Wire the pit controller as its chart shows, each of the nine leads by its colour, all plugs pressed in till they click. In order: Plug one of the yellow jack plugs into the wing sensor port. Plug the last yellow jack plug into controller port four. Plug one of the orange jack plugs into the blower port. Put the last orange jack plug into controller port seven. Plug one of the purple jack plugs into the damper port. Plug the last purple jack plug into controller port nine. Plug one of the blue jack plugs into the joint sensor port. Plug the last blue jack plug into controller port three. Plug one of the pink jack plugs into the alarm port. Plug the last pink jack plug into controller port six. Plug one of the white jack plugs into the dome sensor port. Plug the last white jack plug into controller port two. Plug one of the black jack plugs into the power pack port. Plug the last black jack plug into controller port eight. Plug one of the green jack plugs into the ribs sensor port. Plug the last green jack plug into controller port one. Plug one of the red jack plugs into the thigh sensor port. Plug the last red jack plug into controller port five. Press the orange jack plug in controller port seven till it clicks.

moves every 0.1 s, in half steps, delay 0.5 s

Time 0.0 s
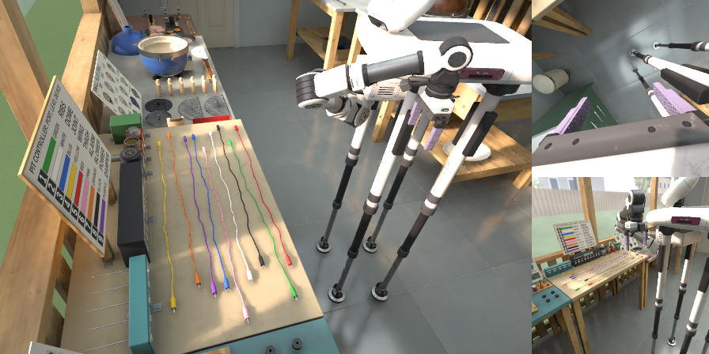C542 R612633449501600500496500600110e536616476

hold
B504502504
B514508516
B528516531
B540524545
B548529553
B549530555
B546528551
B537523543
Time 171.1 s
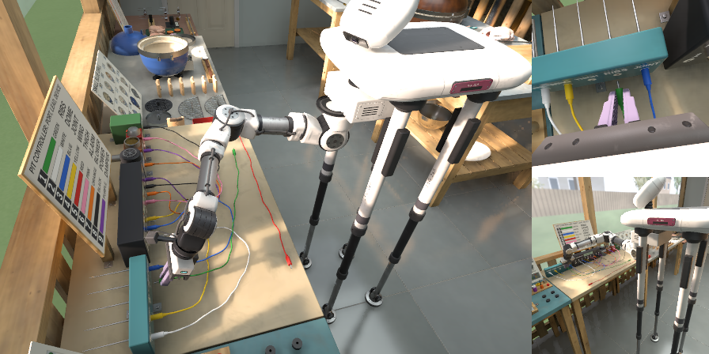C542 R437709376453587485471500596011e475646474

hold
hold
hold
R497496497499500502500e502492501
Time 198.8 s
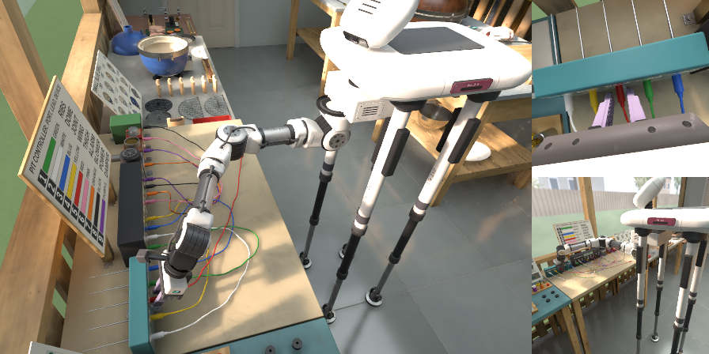C542 R436709364454588486471499596023e478654461

R523498611501536498500e489478574
R522498613501538498500e492482573
R523500614501538498500e495486573
R523500614500538500500e498486573
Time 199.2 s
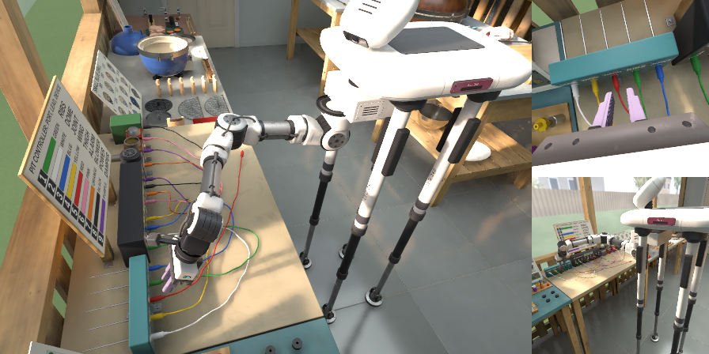C542 R444698370453587488475500597023e477647467

R525502613500538500500e500488572
R525500613501538498500e503488569
R523500614501540498500e506490572
R523500614501540498500e510490573
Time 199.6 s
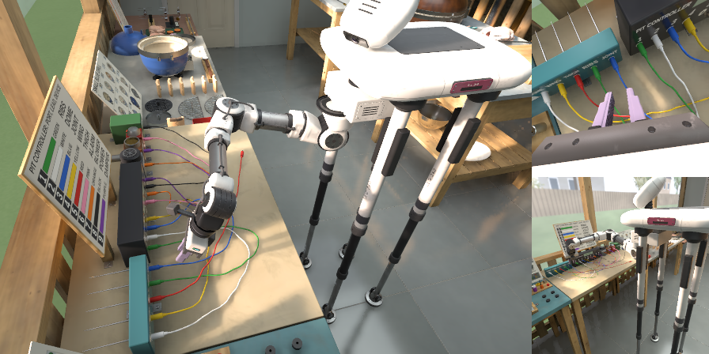C542 R449697392451587500500500600023e475643482

R525502613501538498500e513492573
R526500611501538498500e516492575
R526500611503538500500e519494575
R525500613503538500500e524496579
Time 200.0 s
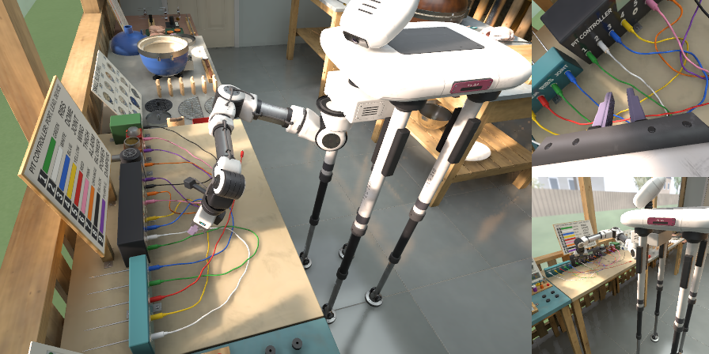C542 R453697412452587510523501597023e474640498

R526500611500538500500e533490580
R527500612500538500500e547462579
R527500612501538498500e554458577
R527500612501540498500e554474577
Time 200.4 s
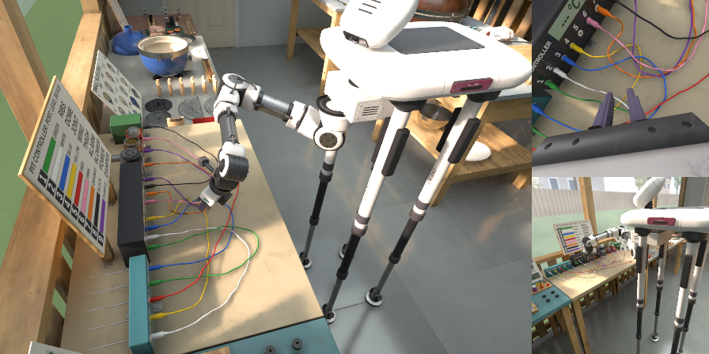C542 R459697438458587524551501586023e477638513

R527500609500538500500e555492581
R527500609500538500500e559498579
R528500608501538498500e564498577
R527502607501538498500e569500574
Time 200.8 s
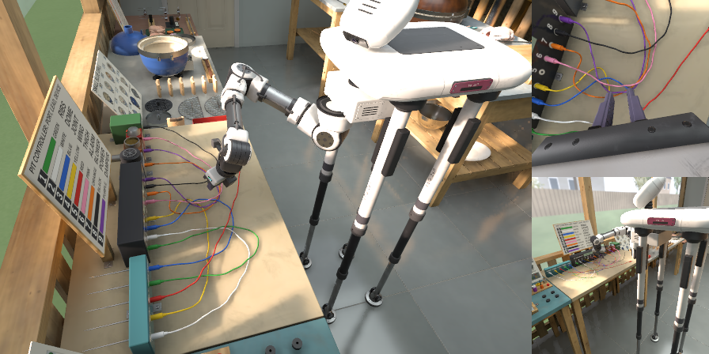C542 R464697461465587535572501570023e484634530

R527504607501538498500e574502570
R528512605501536498500e576506565
R526520601502534501500
R524530594502532501500
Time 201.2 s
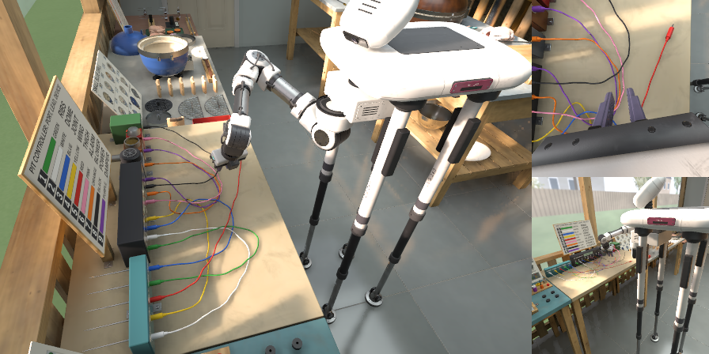C542 R469697484476587543588501548023e496631547

R522538587500530500500
R519540572500526500500
R516534554500520500500
R509524533501512498500
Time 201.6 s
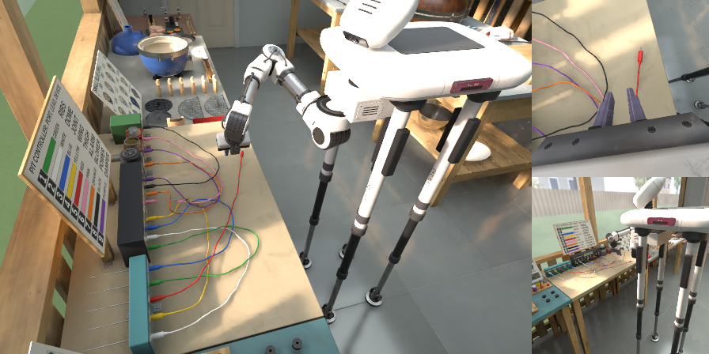C542 R475698507489587548597500523023e511632562

hold
R500502503
hold
hold
